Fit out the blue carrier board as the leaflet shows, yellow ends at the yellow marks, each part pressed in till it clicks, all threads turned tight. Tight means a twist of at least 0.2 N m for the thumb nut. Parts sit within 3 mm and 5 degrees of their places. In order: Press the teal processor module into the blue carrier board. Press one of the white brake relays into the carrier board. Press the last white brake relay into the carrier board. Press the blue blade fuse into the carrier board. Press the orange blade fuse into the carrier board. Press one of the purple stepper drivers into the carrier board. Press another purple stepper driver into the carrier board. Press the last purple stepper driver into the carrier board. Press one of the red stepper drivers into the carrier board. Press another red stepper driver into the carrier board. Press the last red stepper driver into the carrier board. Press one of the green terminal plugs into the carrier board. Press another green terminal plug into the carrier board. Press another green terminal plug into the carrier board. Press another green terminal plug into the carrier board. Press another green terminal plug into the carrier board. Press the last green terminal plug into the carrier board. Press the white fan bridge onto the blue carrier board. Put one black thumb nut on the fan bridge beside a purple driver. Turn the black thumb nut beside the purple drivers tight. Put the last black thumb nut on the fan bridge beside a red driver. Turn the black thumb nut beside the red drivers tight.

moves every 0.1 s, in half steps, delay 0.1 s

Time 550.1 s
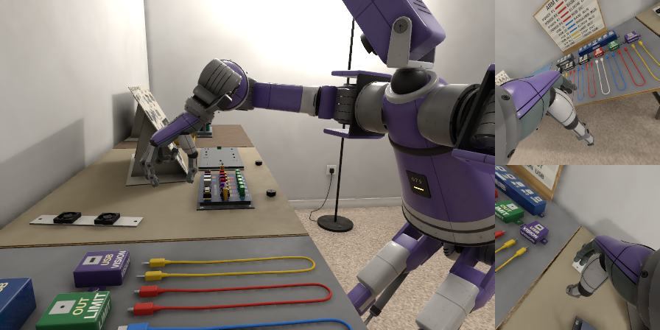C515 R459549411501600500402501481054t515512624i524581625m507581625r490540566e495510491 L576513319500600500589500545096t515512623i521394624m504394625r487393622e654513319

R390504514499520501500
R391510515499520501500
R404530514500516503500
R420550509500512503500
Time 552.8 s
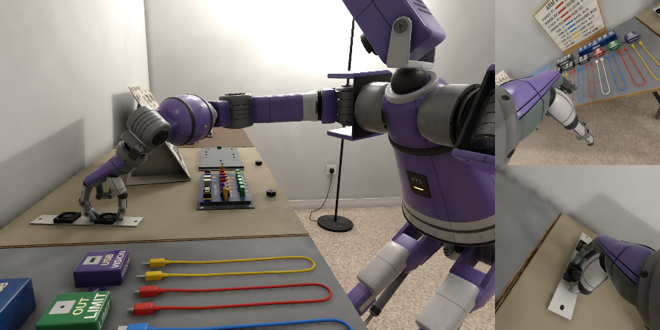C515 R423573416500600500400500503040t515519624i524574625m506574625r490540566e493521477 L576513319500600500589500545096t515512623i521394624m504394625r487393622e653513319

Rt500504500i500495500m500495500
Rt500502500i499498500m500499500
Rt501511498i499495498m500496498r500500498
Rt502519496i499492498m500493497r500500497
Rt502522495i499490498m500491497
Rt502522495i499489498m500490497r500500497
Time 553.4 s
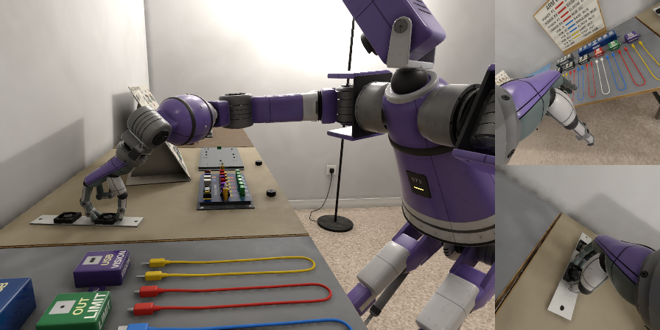C515 R423573416500600500400500503036t515520624i524571625m506571625r490540565e493521477 L576513319500600500589500545096t515512623i521394624m504394625r487393622e653513319

Rr500500497
Rm499490497
Rr500500497
R500500500
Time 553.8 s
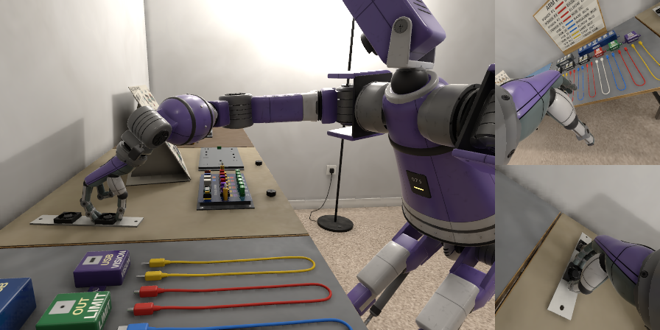C515 R423573416500600500400500503035t515521624i524571625m506571625r490540561e493521477 L576513319500600500589500545096t515512623i521394624m504394625r487393622e653513319

R500488500r500501497
R500470500
R503438503
R509414505r500501498
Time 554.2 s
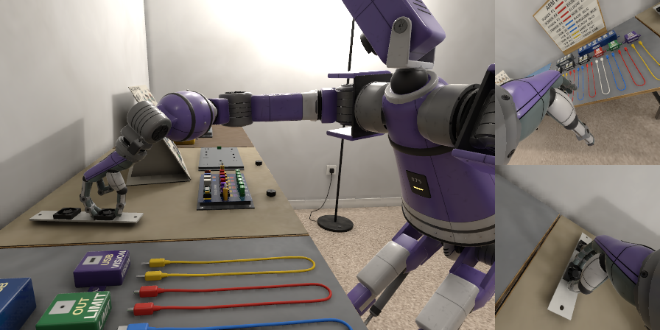C515 R423567417500600500400500503035t515521624i524571625m506571625r490541558e492518478 L576513319500600500589500545096t515512623i521394624m504394625r487393622e653513319

R520410508500504500500e502452516
R531420513500512500500
R546444522500524500500t501521495r500501499
R557466527500534500500
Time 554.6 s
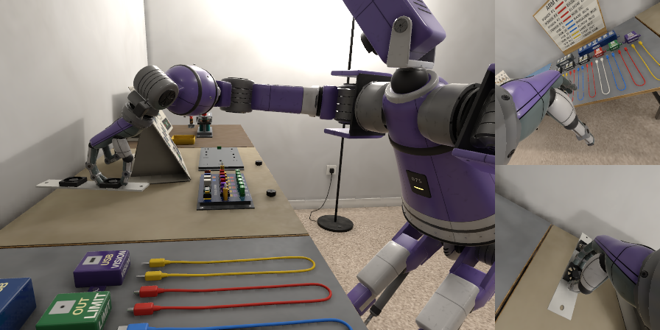C515 R428551419500600500400500509035t515521624i524571625m506571625r490542556e493511481 L576513319500600500589500545096t515512623i521394624m504394625r487393622e654513319

R564484531501538499500
R567494531501540499500
R569500532501540499500
R571500532501540499500e505488518
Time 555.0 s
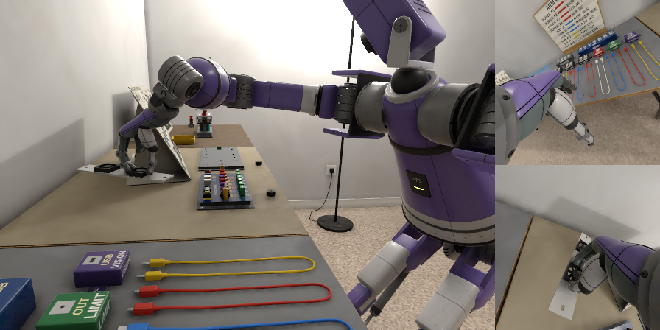C515 R442548425499600500407499536035t515521624i524571625m506571625r490543556e494508486 L576513319500600500589500545096t515512623i521394624m504394625r487393622e654513319

R571500532501540499500e506474517
R571500532501540499500e506468514
R570502534501540499500e510464512
R572502535500540497500e509466511
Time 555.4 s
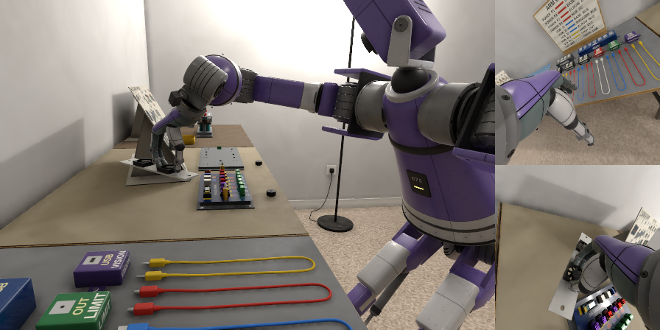C515 R457548432499600500421499561035t515521624i524571625m506571625r490543556e495504490 L576513319500600500589500545096t515512623i521394624m504394625r487393622e654513319

R569500532500538497500e509468508
R570500531501540499500e510462507
R566502530501538499500e511460505
R560500527501534499500e511464505
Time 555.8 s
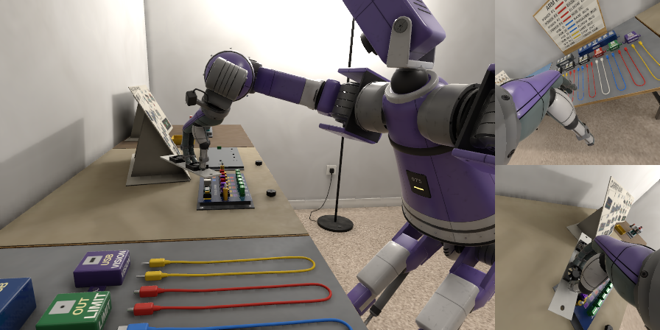C515 R472548439499600500441500581035t515521624i524571625m506571625r490543556e497497493 L576513319500600500589500545096t515512623i521394624m504394625r487393622e654513319

R544500520501524499500e509474503
R527500512501516499500e506482500
R511500505
hold
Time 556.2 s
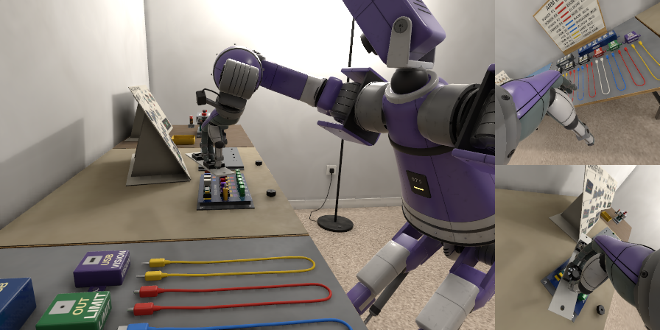C515 R480548443499600500455500589035t515521624i524571625m506571625r490543556e499491493 L576513319500600500589500545096t515512623i521394624m504394625r487393622e653513319

hold
R500500500 B499500499
B495501491
B488503475
B479506458
